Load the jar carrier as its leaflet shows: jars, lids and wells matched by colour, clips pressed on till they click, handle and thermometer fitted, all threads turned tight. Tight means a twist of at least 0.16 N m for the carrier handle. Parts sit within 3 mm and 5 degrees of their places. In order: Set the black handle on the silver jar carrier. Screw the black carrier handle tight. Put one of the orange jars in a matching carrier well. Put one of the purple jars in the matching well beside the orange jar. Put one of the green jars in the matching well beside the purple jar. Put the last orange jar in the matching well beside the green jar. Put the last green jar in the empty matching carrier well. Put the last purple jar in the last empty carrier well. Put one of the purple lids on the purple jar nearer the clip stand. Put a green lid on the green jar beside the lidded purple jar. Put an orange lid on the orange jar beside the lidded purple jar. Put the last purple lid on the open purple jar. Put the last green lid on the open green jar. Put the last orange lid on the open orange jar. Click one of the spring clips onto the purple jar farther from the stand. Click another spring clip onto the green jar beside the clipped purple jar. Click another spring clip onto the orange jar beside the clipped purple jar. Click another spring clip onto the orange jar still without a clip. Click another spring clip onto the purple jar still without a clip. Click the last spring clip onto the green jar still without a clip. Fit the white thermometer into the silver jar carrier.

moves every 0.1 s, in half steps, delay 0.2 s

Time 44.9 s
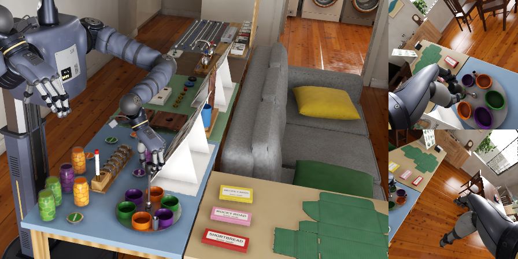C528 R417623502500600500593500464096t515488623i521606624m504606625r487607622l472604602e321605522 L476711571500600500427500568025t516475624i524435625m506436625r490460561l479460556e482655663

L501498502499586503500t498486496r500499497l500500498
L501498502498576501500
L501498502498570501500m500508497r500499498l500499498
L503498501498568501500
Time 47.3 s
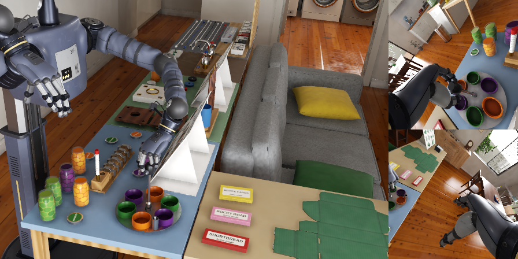C528 R417623502500600500593500464096t515488623i521606624m504606625r487607622l472604602e321604523 L477711571501600501556499583034t515479624i524430626m506430626r490457556l478458551e484652667

L498500501499428503500i500498500m500498500r500502503l500501503
L499500503499434503500r501503504e506480515
L499500503500434500500r500502506l501502506e499524509
L498500501500424500500l501501503e492560507
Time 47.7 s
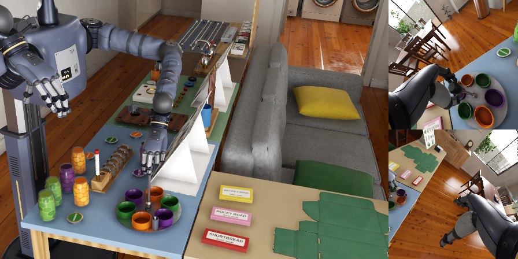C528 R417623502500600500593500464096t515488623i521606624m504606625r487607622l472604602e321604523 L476711571500600501511499599036t515479624i524428626m506428626r490459558l478459552e487644672

L504498499500414500500l500500503
L504500499500404500500r500500502l500500502
L501500497499398498500r500500502
L499500498501394497500r500500502
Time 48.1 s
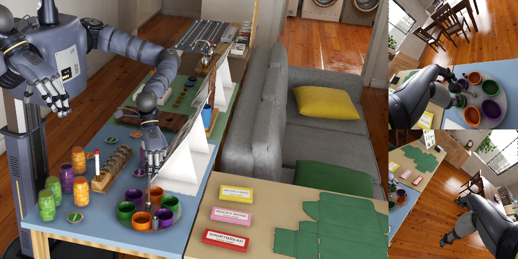C528 R417623502500600500593500464096t515488623i521606624m504606625r487607622l472604602e321604523 L476711572499600500446499584037t515479624i524427626m506427626r490460563l478460557e485654670

L500500500502394499500r500500502l501500501e464522420
L500500500502422499500
L499500503502464499500
Ll500501501
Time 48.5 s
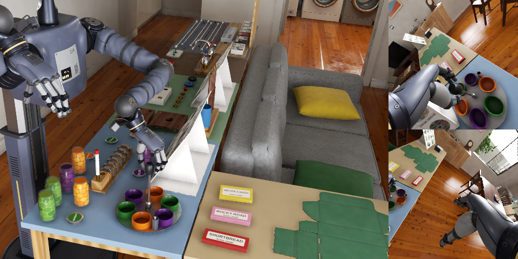C528 R417623502500600500593500464096t515488623i521606624m504606625r487607622l472604602e321604523 L476711571500600499406500533037t515479624i524427626m506427626r490460565l479460558e479658659

hold
hold
hold
L499500498502460499500t500496501i500506500m500506500
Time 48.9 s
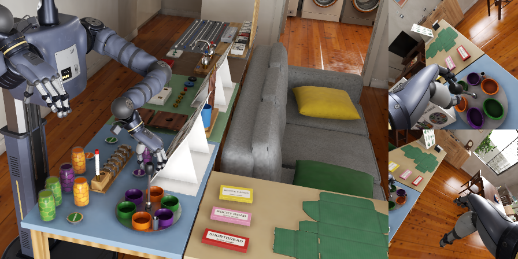C528 R417623502500600500593500464096t515488623i521606624m504606625r487607622l472604602e321604523 L476711572500600499403500525037t515479624i524427626m506427626r490460566l479461559e478659655

L499500498500422500500e459512434
L497500497500422500500t500501500i500506500m500506500e462496436
L499500498502440499500i500506500m500506500e470490452
L501500502502462499500i500506500m500506500
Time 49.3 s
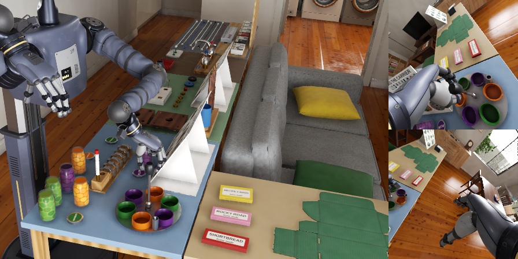C528 R417623502500600500593500464096t515488623i521606624m504606625r487607622l472604602e321604523 L476711571500600499401500490030t515477625i524432626m506432626r490460566l478461559e473661649

L499500503500482500500t500501500i500506500m500501499
L498500501500504500500t500495499i499502499m500503498
L498500501500522500500t501489498i499504498m500505497r500499498l500499498
L498500501500548500500t501484497i498507497m499508497r500500497l501500497e530484533
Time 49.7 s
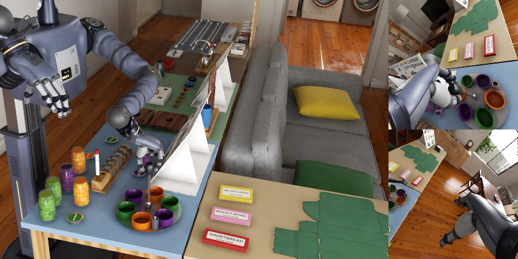C528 R417623502500600500593500464096t515488623i521606624m504606625r487607622l472604602e321604523 L477711571500600500406500466029t515479624i524437626m506435626r490460566l478461559e469660642

L500500500500572500500t501484497i499509497m499509497l501499497e540488553
L500498500501592502500t500490498i499507498m500506498r500500497l501499497
L500498500501606502500r500500497
L498500501498614501500t499489498m500506498l500500498e544478590
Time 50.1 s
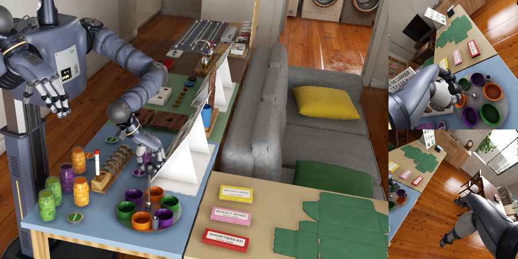C528 R417623502500600500593500464096t515488623i521606624m504606625r487607622l472604602e321604523 L477711571500600501402500517025t516476624i524437625m506436625r490460562l479460556e477657652

L498498501498612501500t499487497i499508498m500507498r500499497l500500498
L498498501498604501500t499485496m500508497l500500498
L499500503498596501500r500499497l500499498e520474550
L501500502498588501500t499486497l500499498
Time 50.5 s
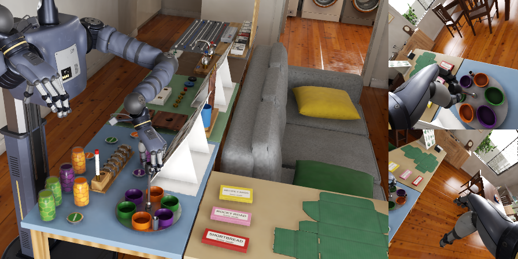C528 R417623502500600500593500464096t515488623i521606624m504606625r487607622l472604602e321604523 L476711571500600501438499579025t516476624i524437626m506436625r490459559l479460554e483654666

L501498502501576502500i498509497r500499498
L501498502501570502500
L501498502498570501500
L503498501498570501500r500499499l500499499
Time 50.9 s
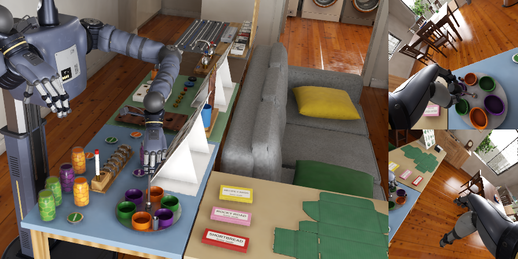C528 R417623502500600500593500464096t515488623i521606624m504606625r487607622l472604602e321604523 L476711571501600501503499600025t515476624i524437625m507436625r490458557l478459551e486649673

L503498503501570502500
L503498503501572502500e486518458
L503500501501584502500
L503498501500596500500
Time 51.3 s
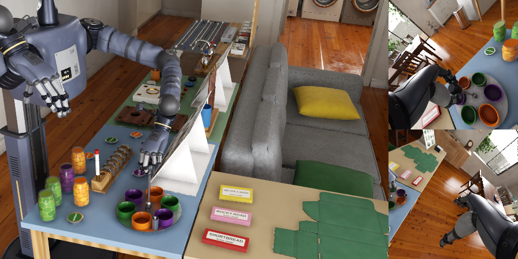C528 R417623502500600500593500464096t515488623i521606624m504606625r487607622l472604602e321604523 L476711571500600500548500588025t516476624i524436625m507436625r490457556l478458551e485653670

L503498501500600500500
L503500501503598501500
L503498501503578501500
L503498501501540502500
